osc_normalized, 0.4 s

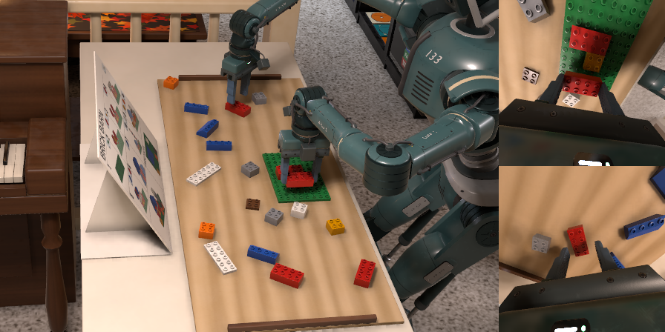R 541 -188 64, 0 0 -100, 60 80 0, 48. L 400 163 64, -1 0 -100, -99 -16 1, 62. Base. Camera 653 1668 1189, -7 -80 -59, -100 2 9

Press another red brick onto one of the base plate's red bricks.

[-0.029, -0.029, -0.188, 0.000, 0.000, 0.014, 0.12, 0.019, -0.019, -0.149, 0.000, 0.000, 0.000, 0.04, 0.000, 0.000, 0.000]
